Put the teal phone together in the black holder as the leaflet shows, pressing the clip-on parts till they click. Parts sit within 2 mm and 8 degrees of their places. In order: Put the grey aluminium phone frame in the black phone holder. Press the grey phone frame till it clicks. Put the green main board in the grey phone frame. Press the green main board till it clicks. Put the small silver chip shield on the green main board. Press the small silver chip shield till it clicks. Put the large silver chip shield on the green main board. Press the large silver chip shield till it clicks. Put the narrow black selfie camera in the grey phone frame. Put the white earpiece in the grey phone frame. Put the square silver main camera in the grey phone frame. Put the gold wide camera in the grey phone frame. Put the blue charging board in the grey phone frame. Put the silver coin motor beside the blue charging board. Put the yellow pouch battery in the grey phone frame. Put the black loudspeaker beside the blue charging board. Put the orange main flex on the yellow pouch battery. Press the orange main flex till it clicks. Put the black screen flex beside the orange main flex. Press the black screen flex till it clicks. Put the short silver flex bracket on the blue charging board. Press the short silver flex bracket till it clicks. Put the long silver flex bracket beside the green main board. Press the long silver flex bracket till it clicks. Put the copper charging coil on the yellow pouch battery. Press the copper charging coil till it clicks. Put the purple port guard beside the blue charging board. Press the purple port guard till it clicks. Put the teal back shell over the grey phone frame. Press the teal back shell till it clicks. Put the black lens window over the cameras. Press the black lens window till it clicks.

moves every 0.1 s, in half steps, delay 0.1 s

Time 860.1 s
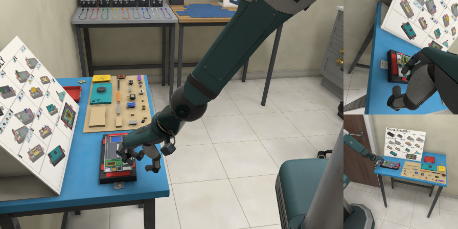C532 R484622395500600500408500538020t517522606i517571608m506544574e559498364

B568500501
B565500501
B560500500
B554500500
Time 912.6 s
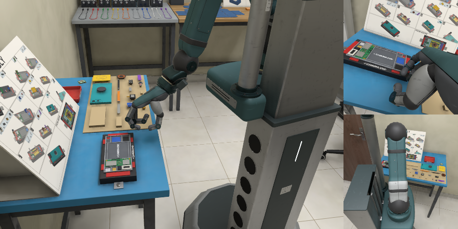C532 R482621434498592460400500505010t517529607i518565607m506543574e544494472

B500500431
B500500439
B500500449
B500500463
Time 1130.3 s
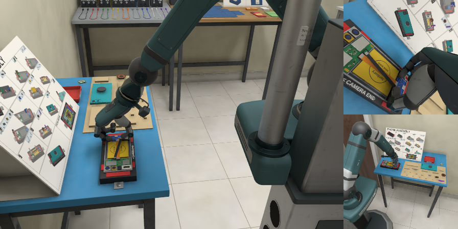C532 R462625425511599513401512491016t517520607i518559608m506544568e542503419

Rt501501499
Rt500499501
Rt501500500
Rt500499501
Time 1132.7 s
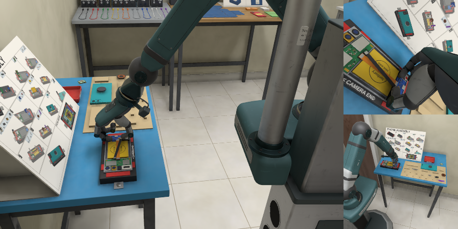C532 R462626425511599513401512491016t518520606i518559608m506544568e542503419

Rt500501500
Rt500499501
Rt501501499
Rt500499500
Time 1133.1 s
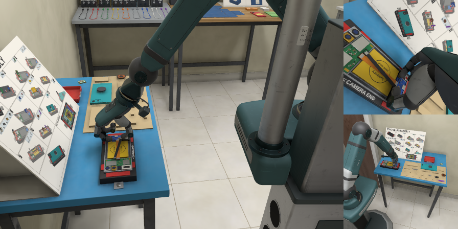C532 R462625425511599513401512491016t517520607i518559608m506544568e542503419

Rt500501499
Rt500499501
Rt500501500
Rt500499501
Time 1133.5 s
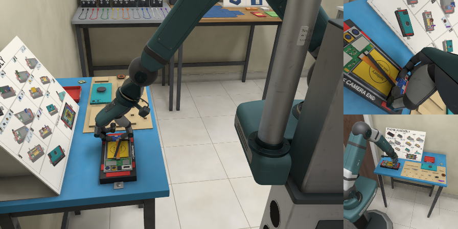C532 R462626425511599513401512491016t518520606i518559608m506544568e542503419

Rt500500499
Rt500499500
Rt500499500
Rt501500500
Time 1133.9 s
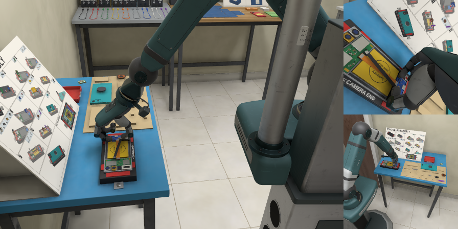C532 R462626425511599513401512491016t518520606i518559608m506544568e542503419

Rt500499501
Rt500501500
Rt499499501
Rt500501499
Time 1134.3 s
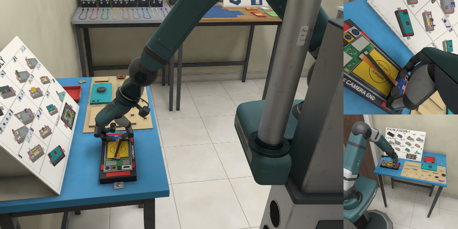C532 R462626425511599513401512491016t518520607i518559608m506544568e542503419

Rt500499500
Rt500501499
Rt500499501
Rt500501499
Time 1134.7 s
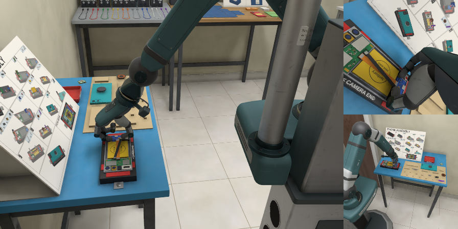C532 R462626425511599513401512491016t518520606i518559608m506544568e542503419

Rt500499501
Rt500501499
Rt499499501
Rt500501499
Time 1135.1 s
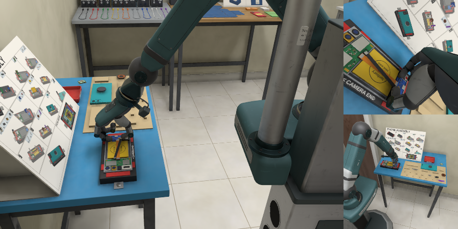C532 R462626425511599513401512491016t518520606i518559608m506544568e542503419

Rt500499500
Rt500501499
Rt500499501
Rt500501500
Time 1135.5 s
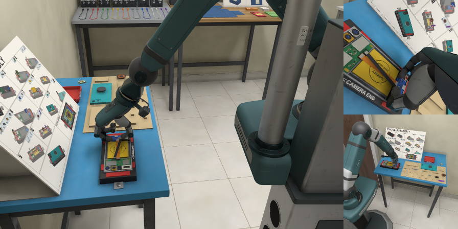C532 R462626425511599513401512491016t518521606i518559608m506544568e542503419

Rt500499501
Rt500500499
Rt500499500
Rt500501499
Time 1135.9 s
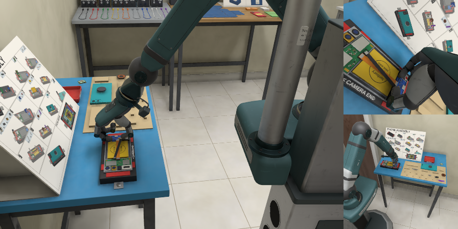C532 R462626425511599513401512491016t518520606i518559608m506544568e542503419

Rt500499501
Rt500500499
Rt500499501
Rt500501500
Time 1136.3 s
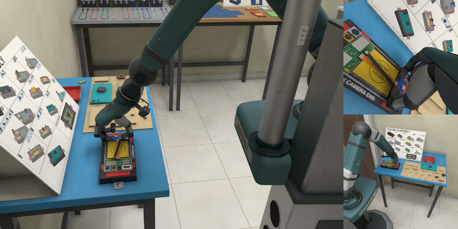C532 R462626425511599513401512491016t518520606i518559608m506544568e542503419

Rt501499501
Rt501500499
Rt500499500
Rt500499500
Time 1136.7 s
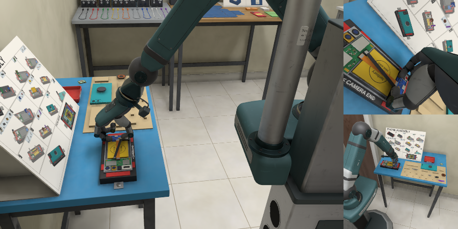C532 R462626425511599513401512491016t519520606i518559608m506544568e542503419

Rt500501500
Rt500499501
Rt500501499
Rt499499500
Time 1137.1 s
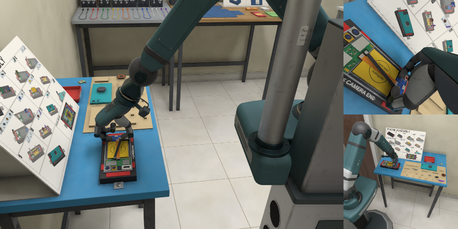C532 R462626425511599513401512491017t518520607i518559608m506544568e542503419

Rt500501499
Rt500499501
Rt500501500
Rt499499501
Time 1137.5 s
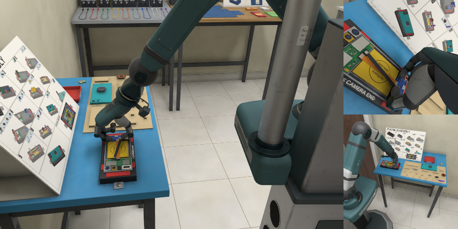C532 R462626425511599513401512491016t518520606i518559608m506544568e542503419

Rt500501499
Rt500499500
Rt500501499
Rt500499501
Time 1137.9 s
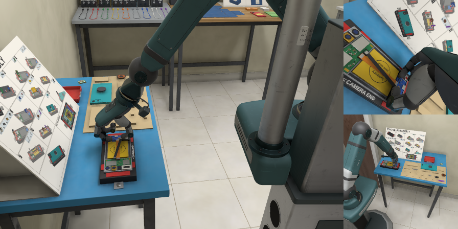C532 R462626425511599513401512491016t518520606i518559608m506544568e542503419

Rt500501500
Rt500499501
Rt500501499
hold
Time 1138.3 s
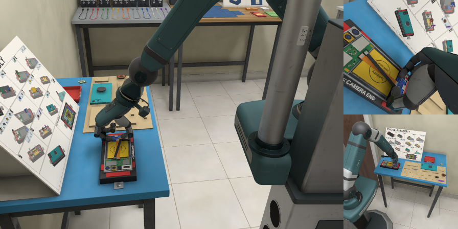C532 R462626425511599513401512491016t518520607i518559608m506544568e542503419

hold
hold
Rt499499501
hold
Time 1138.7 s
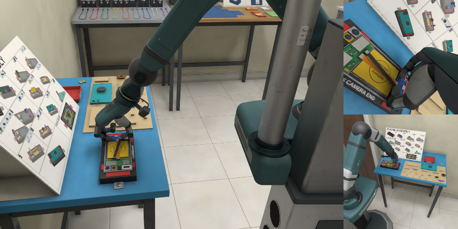C532 R462626425511599513401512491015t518521606i518559608m506544568e542503419

hold
Rt500499500
hold
Rt500501499
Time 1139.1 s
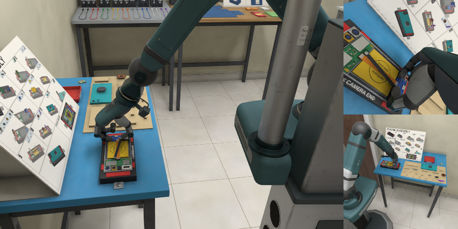C532 R462625425511599513401512491016t517520606i518559608m506544568e542503419

Rt500499501
Rt500501500
Rt500499501
Rt501501499
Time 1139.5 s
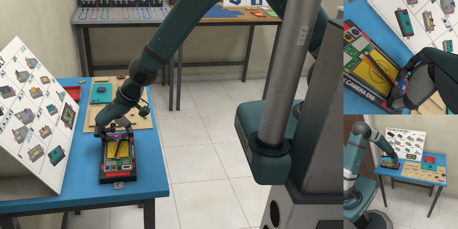C532 R462625425511599513401512491016t517520607i518559608m506544568e542503419

Rt500499500
R500498500t500501499
Rt500499500
Rt500501500
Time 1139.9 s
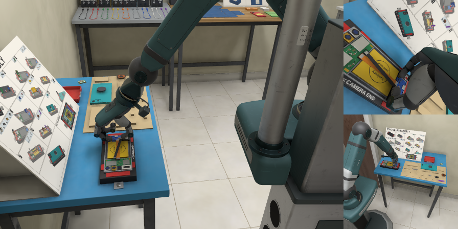C532 R462625425511599513401512491016t518521606i518559608m506544568e542503419

Rt500499501
Rt500500499
hold
Rt501501499
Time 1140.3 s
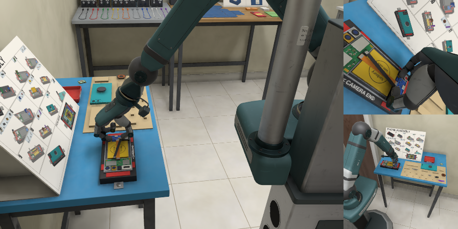C532 R462625425511599513401512491016t518520606i518559608m506544568e542503419

Rt502499501
Rt502499501
Rt501500499
Rt500500499
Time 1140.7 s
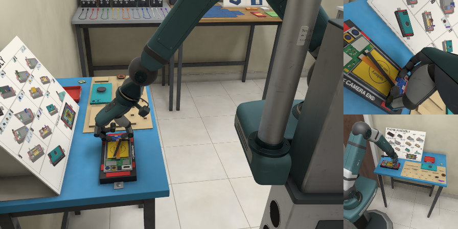C532 R462625425511599513401512491017t520520606i518559608m506544568e542503419

Rt499501499
Rt499499502
Rt500499501
hold
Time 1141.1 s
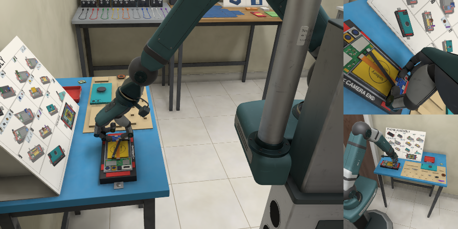C532 R462625425511599513401512491016t519520606i518559608m506544568e542503419

Rt501501499
Rt500500499
Rt499501499
Rt499500500
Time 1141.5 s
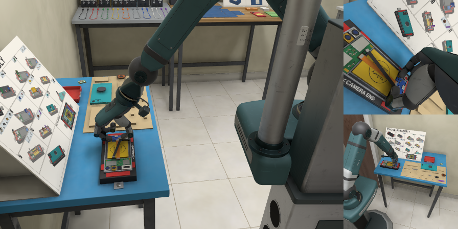C532 R462625425511599513401512491016t519520606i518559608m506544568e542503419

Rt499499501
Rt500499501
Rt501500500
Rt501501499
